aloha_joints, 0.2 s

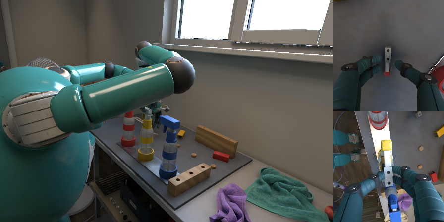R joints 114 32 -66 98 -78 98 -97, 381 47 256, 10 0 -99, 98 17 10, 11, tips 0 -15 145, 12 13 146, -12 13 146. L joints 91 65 -82 93 -87 79 -94, 511 251 75, 2 2 -100, -79 -62 -3, 25, tips 0 22 145, 12 -21 147, -12 -21 147. Torso joints 473. Base. Camera 85 -706 510, 44 85 -31, 90 -43 8
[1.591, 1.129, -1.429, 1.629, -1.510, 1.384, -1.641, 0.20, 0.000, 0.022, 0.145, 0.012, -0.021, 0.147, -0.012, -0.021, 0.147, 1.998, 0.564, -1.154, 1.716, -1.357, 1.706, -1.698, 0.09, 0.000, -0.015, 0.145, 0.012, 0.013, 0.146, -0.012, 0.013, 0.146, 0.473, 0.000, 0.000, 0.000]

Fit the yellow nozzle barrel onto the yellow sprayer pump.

[1.591, 1.129, -1.429, 1.629, -1.510, 1.384, -1.641, 0.20, 0.000, 0.022, 0.145, 0.012, -0.021, 0.146, -0.012, -0.021, 0.147, 1.990, 0.561, -1.159, 1.720, -1.366, 1.699, -1.696, 0.00, 0.000, 0.001, 0.138, 0.012, 0.002, 0.142, -0.012, 0.003, 0.142, 0.473, 0.000, 0.000, 0.000]
